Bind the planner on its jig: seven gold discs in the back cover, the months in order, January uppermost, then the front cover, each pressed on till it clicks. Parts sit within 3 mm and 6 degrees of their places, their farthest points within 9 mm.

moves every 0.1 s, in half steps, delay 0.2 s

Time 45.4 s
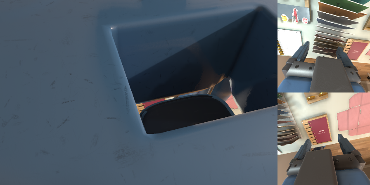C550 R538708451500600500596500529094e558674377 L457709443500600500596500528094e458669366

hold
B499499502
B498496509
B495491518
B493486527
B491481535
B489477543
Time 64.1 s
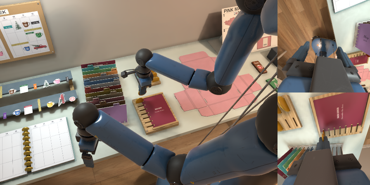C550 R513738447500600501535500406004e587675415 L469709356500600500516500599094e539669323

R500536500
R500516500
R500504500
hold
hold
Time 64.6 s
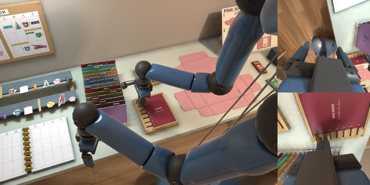C550 R513747444500600500535500406004e587675415 L469709356500600500516500599094e539669323

R498510501
R497520499
R497524499
R500526500
R500524500
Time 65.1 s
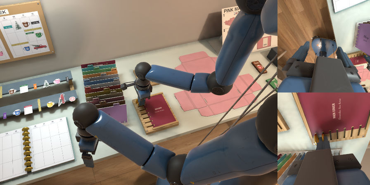C550 R513750444500600500535500406004e585675416 L469709356500600500516500599094e539669323

R502530499
R503532501
hold
hold
R502522499
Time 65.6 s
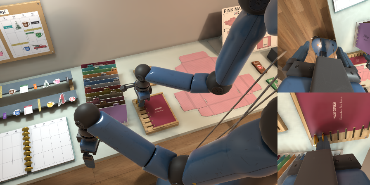C550 R512751444500600501535501406004e584675416 L470708355500600500516500599094e539669323

R502512499
R500506500
R500502500498500501510
R500500500500500500509
hold
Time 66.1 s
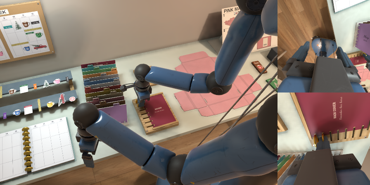C550 R512751444500600500535500406004e585675416 L469709356500600500516500599094e539669323

hold
hold
hold
R502498499
R502488499
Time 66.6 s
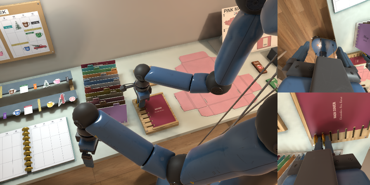C550 R512751444500600500535500406013e585675416 L469709356500600500516500599094e539669323

R500476500
R500458500
R500446504500500500505
R501448524
R499456547
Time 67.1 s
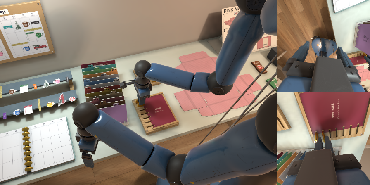C550 R512743444500600500535500406013e587675415 L469709356500600500516500599094e539669323

R497464571
R499472588
R500480598
R498486604
R499492606
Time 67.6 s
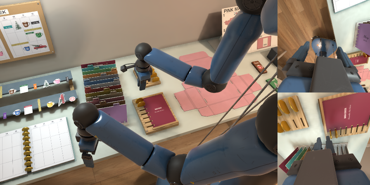C550 R512733464500600500535500406018e579675420 L469709356500600500516500599094e539669323

R499498607
R499504601
R499510592
R500518576
R500524558501498502500
